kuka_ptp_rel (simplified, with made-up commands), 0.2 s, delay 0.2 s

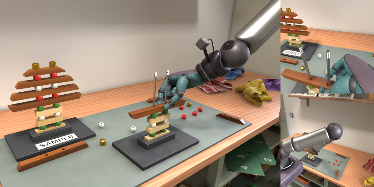R joints 58 68 48 126 -17 -19 -10, 467 67 137, 2 60 -80, 100 -4 0, 5, tips 16 32 124, 15 60 125, 7 45 63, -10 43 56, -22 42 51. Torso joints 853. Base. Camera 29 537 394, 71 -62 -33, -64 -77 4

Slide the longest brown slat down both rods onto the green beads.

PTP_REL {A1 0.30, A2 -0.14, A3 0.17, A4 -0.07, A5 -0.09, A6 0.38, A7 0.06}
GRIP(8.7)
SET_thumb({thumb_x -0.6, thumb_y -8.5, thumb_z 1.5})
SET_index({index_x -0.6, index_y 8.4, index_z 1.6})
